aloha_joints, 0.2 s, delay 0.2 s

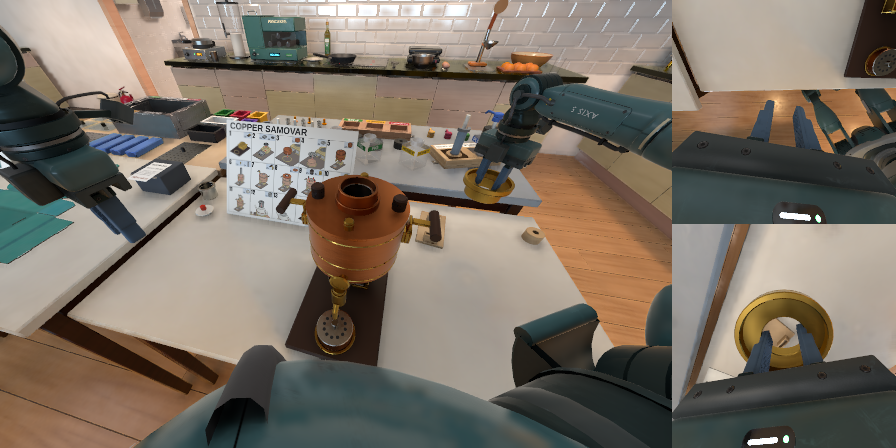R joints 111 70 -112 70 -84 91 74, 469 -540 188, 0 -2 -100, -96 -26 0, 35. L joints 111 48 -90 107 108 -100 17, 418 200 282, 0 0 -100, -69 -72 0, 28. Torso joints 315. Base. Head -17 43. Camera 109 -24 508, 70 -21 -68, -29 -96 0
[1.935, 0.843, -1.569, 1.872, 1.885, -1.754, 0.295, 0.25, 1.943, 1.216, -1.948, 1.229, -1.459, 1.586, 1.294, 0.32, 0.315, 0.000, 0.000, 0.000, -0.293, 0.752]

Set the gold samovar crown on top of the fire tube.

[1.934, 0.845, -1.570, 1.874, 1.884, -1.752, 0.295, 0.25, 2.043, 1.185, -1.872, 1.474, -1.422, 1.732, 1.520, 0.34, 0.315, 0.000, 0.000, 0.000, -0.292, 0.752]
